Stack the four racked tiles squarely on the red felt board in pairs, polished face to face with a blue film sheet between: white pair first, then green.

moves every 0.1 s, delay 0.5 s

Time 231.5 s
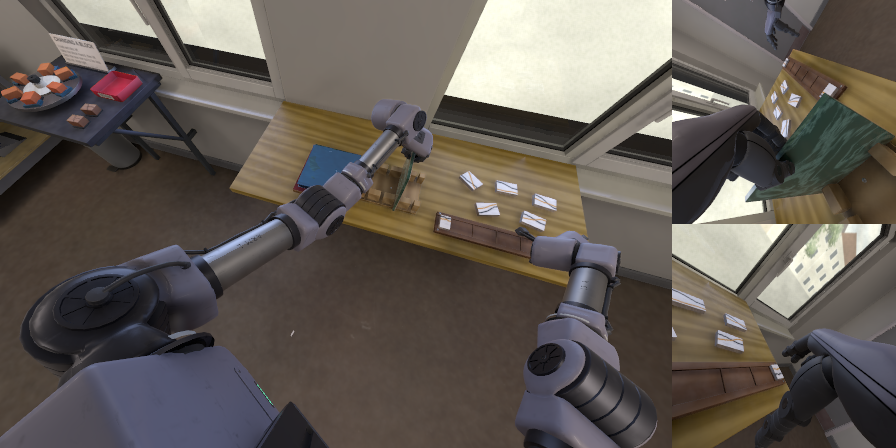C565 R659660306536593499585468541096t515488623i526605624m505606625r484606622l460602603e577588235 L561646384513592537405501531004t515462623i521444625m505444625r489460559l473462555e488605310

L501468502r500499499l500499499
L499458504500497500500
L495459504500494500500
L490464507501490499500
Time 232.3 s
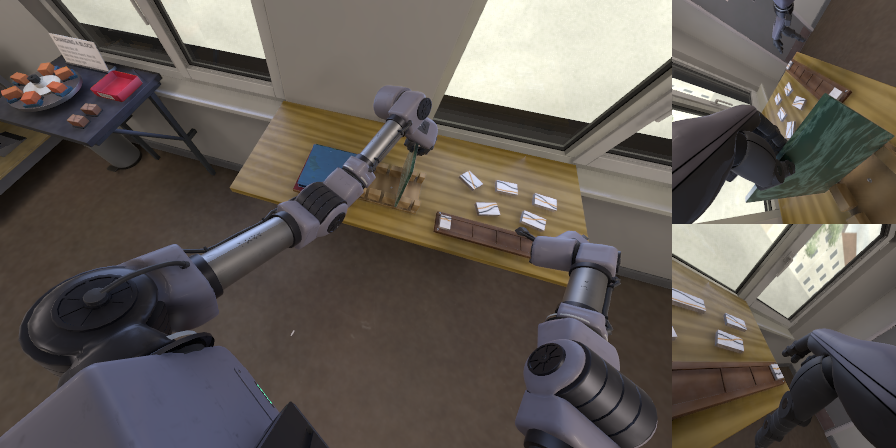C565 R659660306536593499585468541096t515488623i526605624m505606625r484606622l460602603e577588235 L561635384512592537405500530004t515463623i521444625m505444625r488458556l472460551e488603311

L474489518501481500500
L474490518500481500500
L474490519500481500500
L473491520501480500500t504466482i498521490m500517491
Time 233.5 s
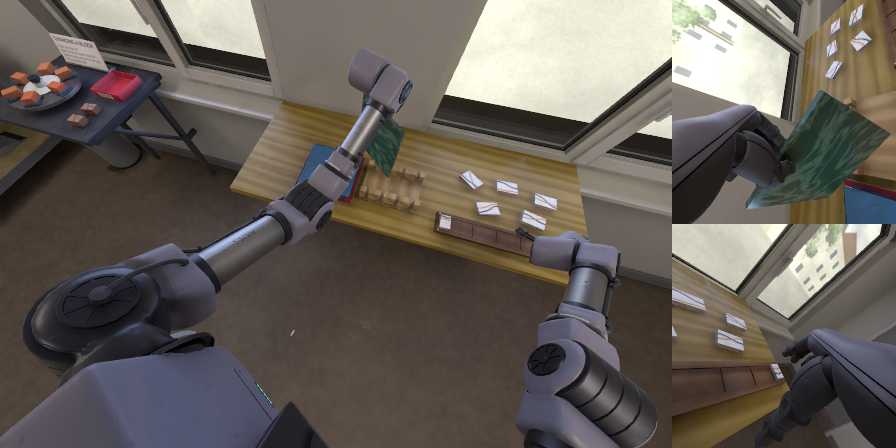C565 R659660306536593499585468541096t515488623i526605624m505606625r484606622l460602603e577588235 L531619403485592536409501458004t516462623i521443625m505444625r488457556l472460551e481608315

L473496521501480500500
L474498520501481500500
L474501519500481500500
L477503517500483500500
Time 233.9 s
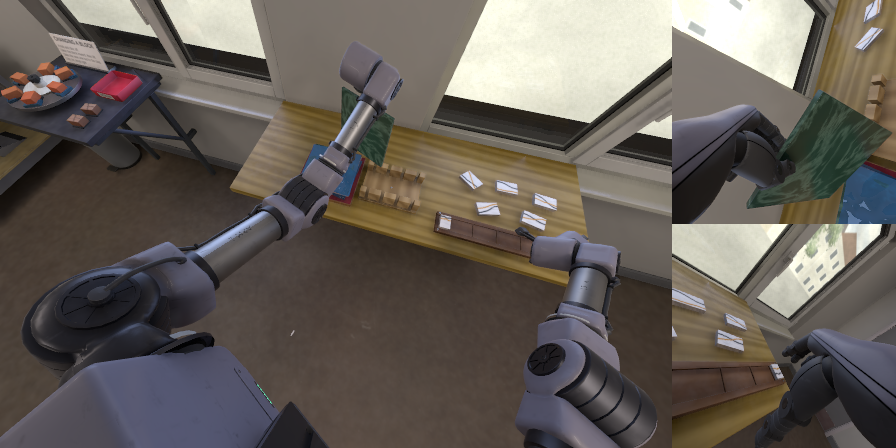C565 R659660306536593499585468541096t515488623i526605624m505606625r484606622l460602603e577588235 L520618411476592530424502435004t516462623i521443625m505444625r488457556l472460551e478606318

L480507515501485501500
L486512511501489501500
L492515508500492500500
L497515504
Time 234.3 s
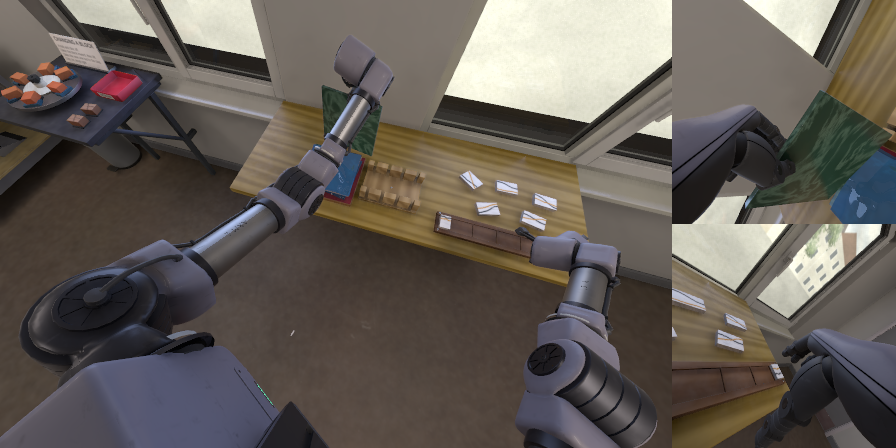C565 R659660306536593499585468541096t515488623i526605624m505606625r484606622l460602603e577588235 L508618418468592522446502416004t516462623i521443625m505444625r488457556l472460551e476602321

L500513502
L501509501501500500500
L501504501
L501499501
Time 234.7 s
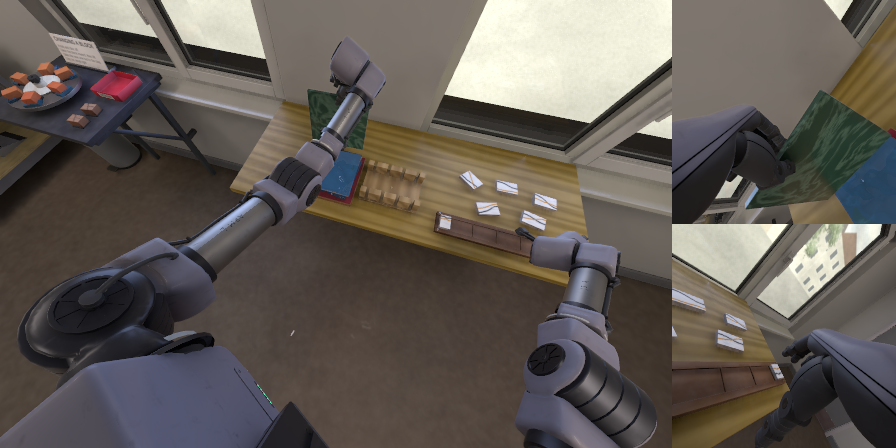C565 R659660306536593499585468541096t515488623i526605624m505606625r484606622l460602603e577588235 L499623424464592515465502406004t516462623i521443625m505444625r488457556l472460551e475598324

Lt503467483
hold
hold
hold
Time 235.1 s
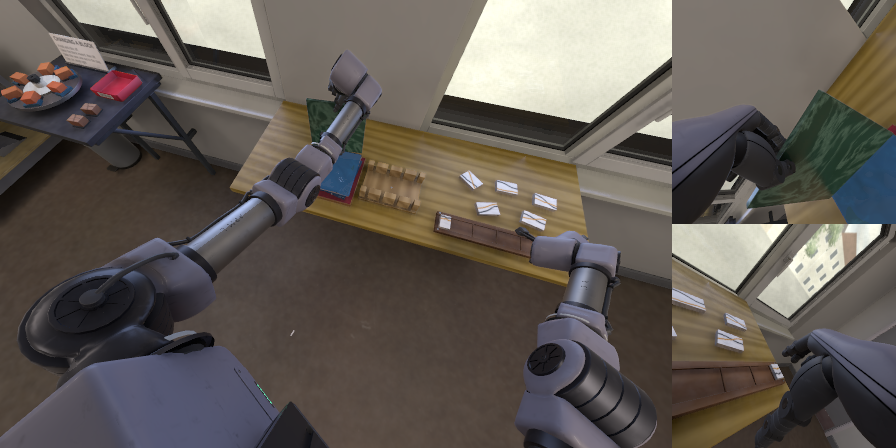C565 R659660306536593499585468541096t515488623i526605624m505606625r484606622l460602603e577588235 L498630425464592514469502405004t516462623i521443625m505444625r488457556l472460551e474599324

hold
L501495502
hold
hold
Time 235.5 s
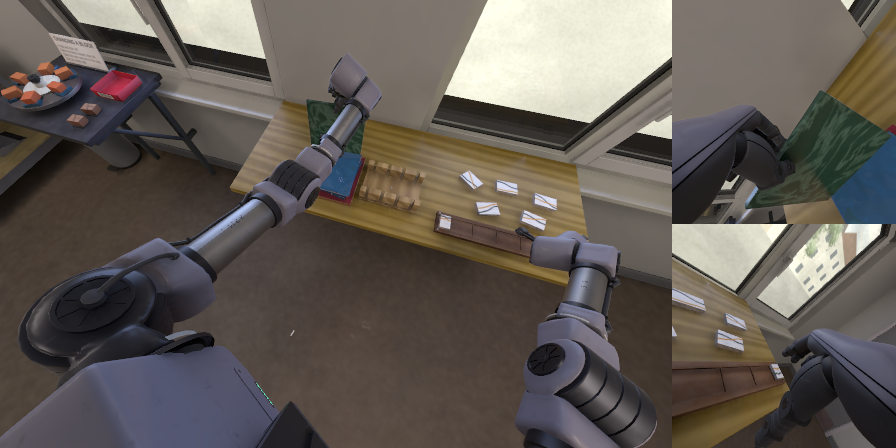C565 R659660306536593499585468541096t515488623i526605624m505606625r484606622l460602603e577588235 L498631425464592514469502405004t516462623i521443625m505444625r488457556l472460551e474600323

L501496502
hold
hold
L501497501500501500500
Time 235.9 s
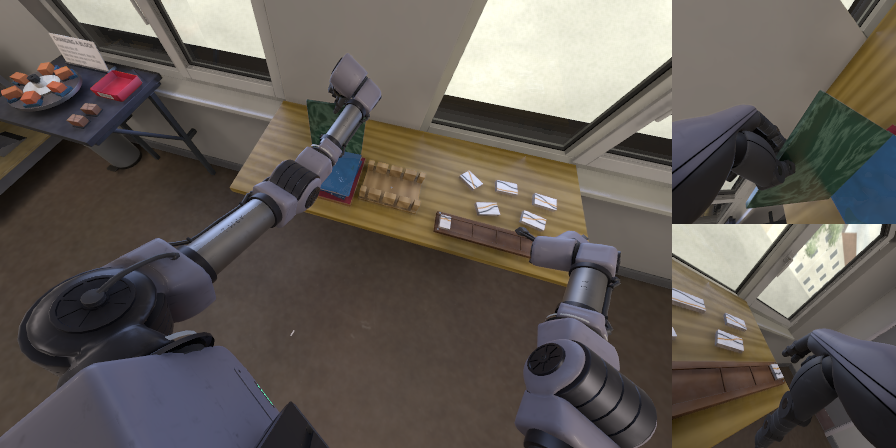C565 R659660306536593499585468541096t515488623i526605624m505606625r484606622l460602603e577588235 L498631425464592514469502405004t515462623i521443625m505444625r488457556l472460551e474600324

L501498501501503500500
L501501502501505499500
L501503501502506499500
L500506499503505499500
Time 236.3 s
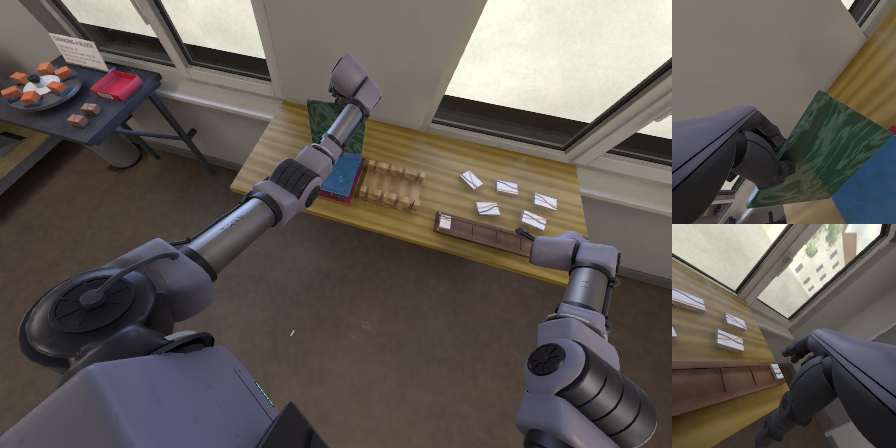C565 R659660306536593499585468541096t515488623i526605624m505606625r484606622l460602603e577588235 L498631425464592514469502405004t515462623i521443625m505444625r488457556l472460551e474599324

L499506495505504498500
L496505487509502497500
L493503478513500496500
L491504470515500495500
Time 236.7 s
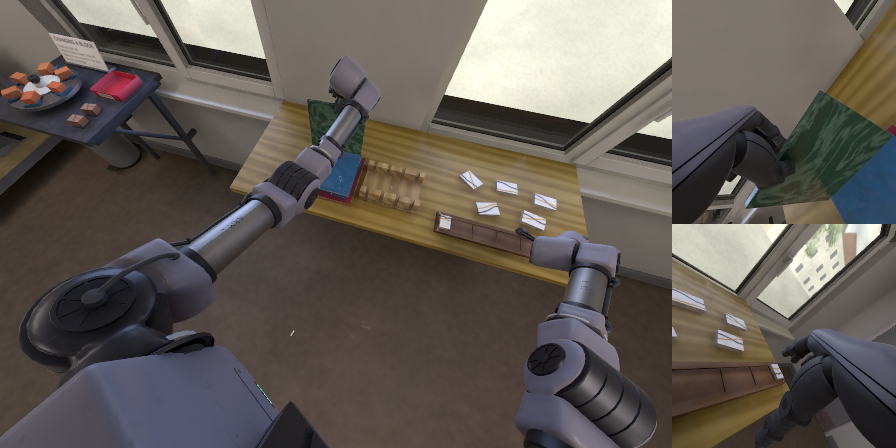C565 R659660306536593499585468541096t515488623i526605624m505606625r484606622l460602603e577588235 L498632425465592516465503406004t515462623i521443625m505444625r488457556l472460551e473601323

L490504468517500494500
L489506468518500494500
L490509467518499494500
L490511468518500494500
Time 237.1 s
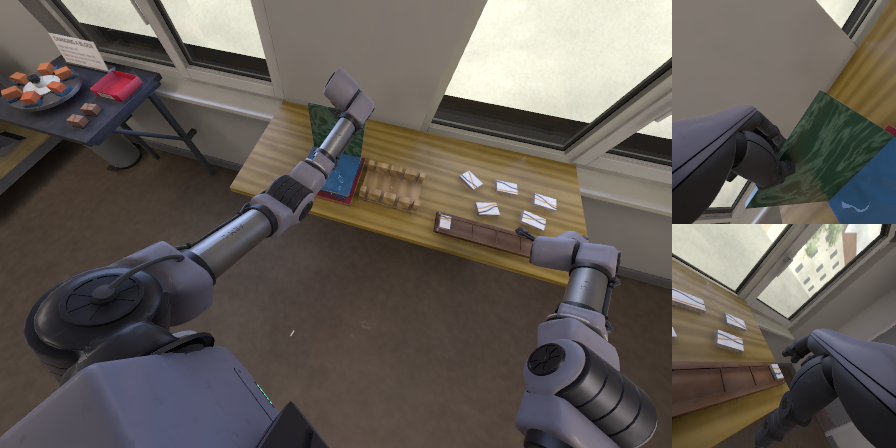C565 R660660306536593499585468541096t515488623i526605624m505606625r484606622l460602603e577588235 L498635423468592525460511409004t515462623i521443625m505444625r488457556l472460551e469612319

L490514470518500494500
L490516472518500494500
L491518473518500494500
L492520474516499494500
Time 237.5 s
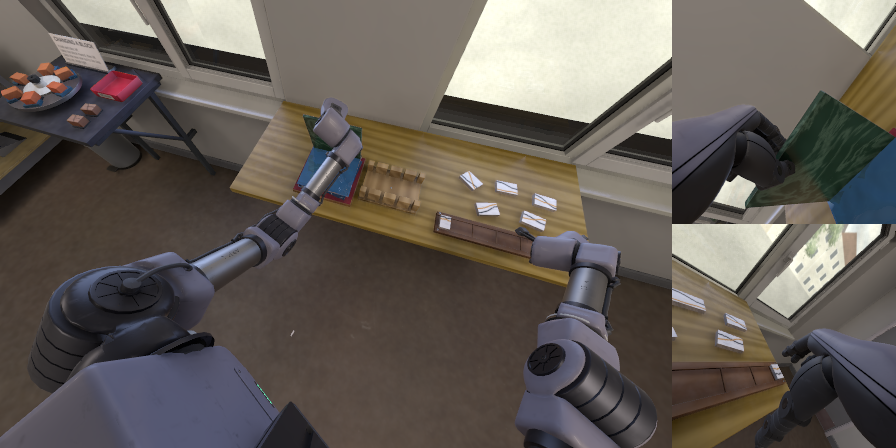C565 R659660306536593499585468541096t515488623i526605624m505606625r484606622l460602603e577588235 L494638411475585546462535414004t515463623i521443625m505444625r488457556l472460551e456633304

L492523475514499494500
L493524477510498494500
L493526479507497494500
L494526482503496493500
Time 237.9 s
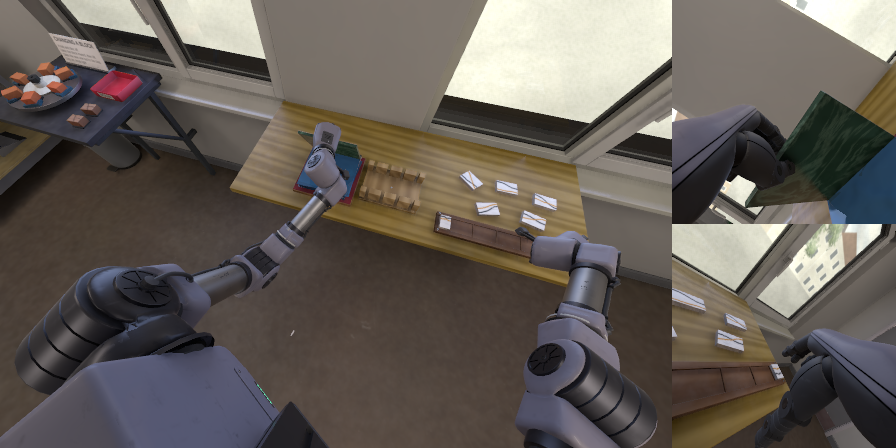C565 R659660306536593499585468541096t515488623i526605624m505606625r484606622l460602603e577588235 L490644399482573566466559426004t515463624i521444625m505444625r488457556l472460551e443645287

L494528484500496493500
L495529486499497493500
L495528488499498493500t504463481i499518491m500513492
L496527491498498493500
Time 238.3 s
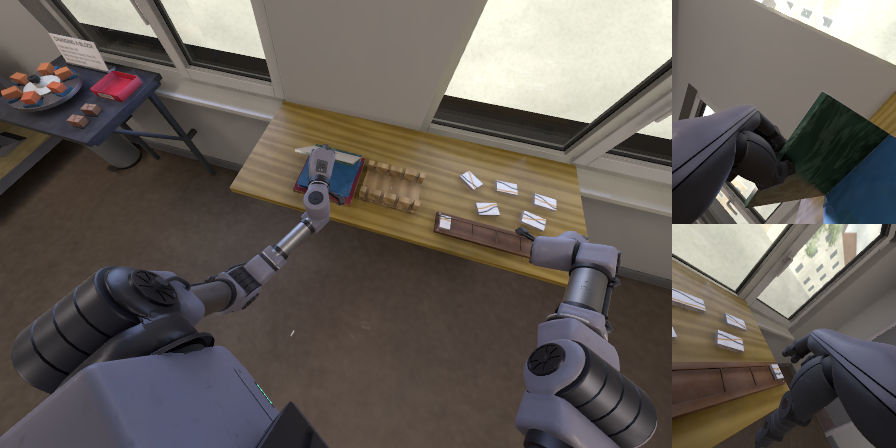C565 R659660306536593499585468541096t515488623i526605624m505606625r484606622l460602603e577588235 L486653389486559579473575439004t515463624i521444625m505445625r488457556l472460551e432649276

L497525494498498494500t503470487i499513494m500510495
L498524495497498495500t501489497i500505498m500505499
L498522496496499496500t500501500i500499500m500500501
L499517498496500497500i500499500m500499500
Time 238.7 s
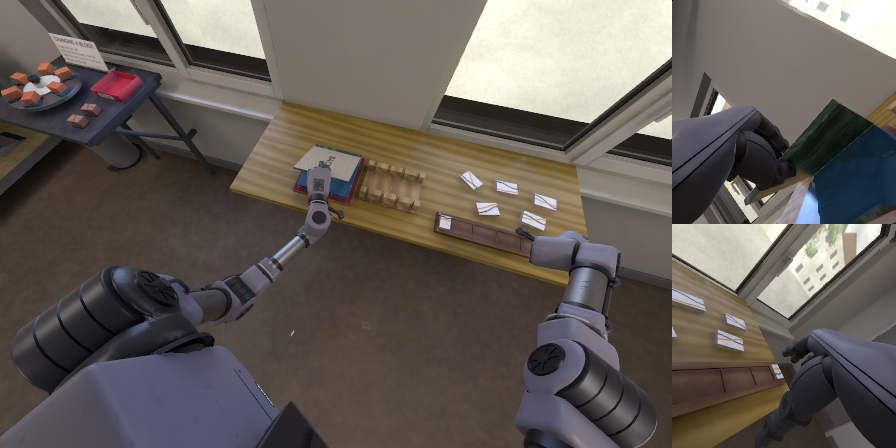C565 R660660306536593499585468541096t515488623i526605624m505606625r484606622l460602603e577588235 L484665382488558580484579441005t515466624i521446624m505446624r488457556l472460551e429650271

L500512500497500498500t500496499
L500508502t500495499i500499500m500499500
L500507502499500499500t500496499i500497500m500497501
L500504502t501497498i501492500m500493501r500501503l500501503
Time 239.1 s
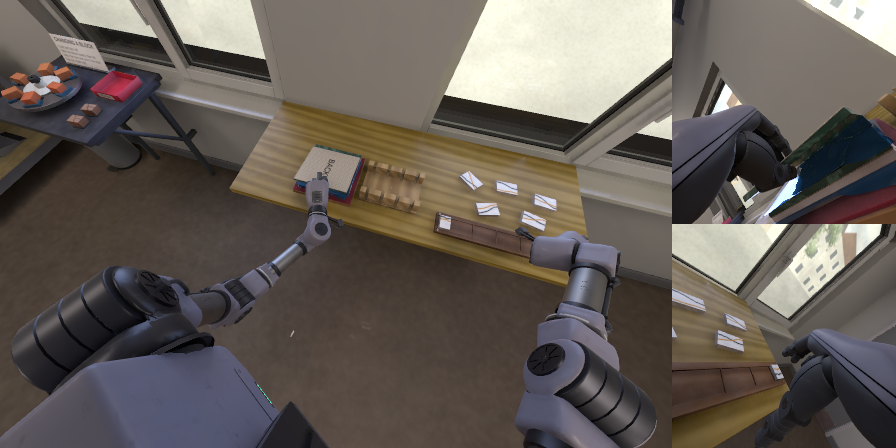C565 R660660306536593499585468541096t515488623i526605624m505606625r484606622l460602603e577588235 L483675379491558581492581441009t515469625i521445624m505445623r488457556l472460551e429650269

L500505501t501500498i501487500m500488501r500501505l501502505
L499503500498500500500i501488500m500489501r500501506l501502506
L498501497i500495501m500495501r500501506l500501505
L498500495498500500500t500501501i500501501r500501505
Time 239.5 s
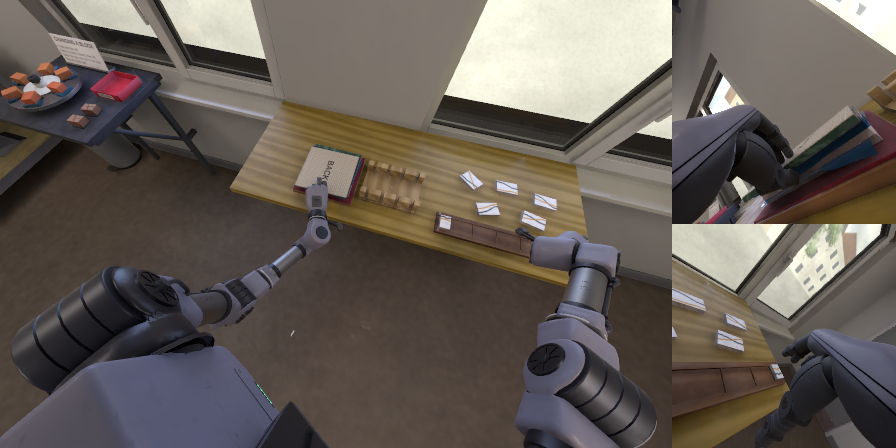C565 R659660306536593499585468541096t515488623i526605624m505606625r484606622l460602603e577588235 L483682378493561579494579439016t515475626i521444624m505444623r488457556l472460551e430650269

L498499493497500500500l500500502
L497498492497500500500m500501500
L497498492497500500500r500500501
L497495494
